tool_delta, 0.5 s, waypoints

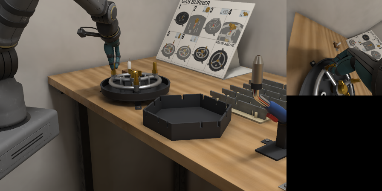R -109 310 1204, 0 100 0, 20 1 98, 4, tips 12 32 104, 17 49 106, 3 47 105. Base. Camera 1255, -1 33 94, 100 2 0

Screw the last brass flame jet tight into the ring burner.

R501500502500501602496t503514494i499486495m501495498 B500500500
